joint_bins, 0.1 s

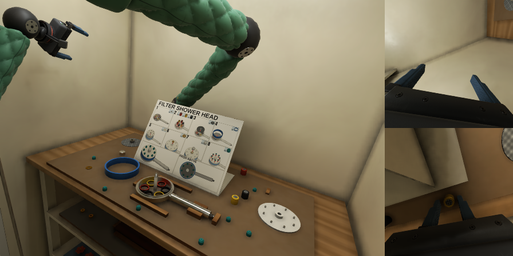R joints 85 50 -124 80 -78 55 -120, 781 -462 45, -12 8 -99, 58 81 0, 40. L joints 13 -5 -29 136 -11 -73 65, 665 -44 473, 93 -31 -22, 0 58 -82, 110. Torso joints 924. Base. Camera -244 -488 486, 95 -6 -32, -2 -99 12

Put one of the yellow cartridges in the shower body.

128 128 128 128 128 128 128 49 128 128 128 128 128 128 128 255 128 128 128 128
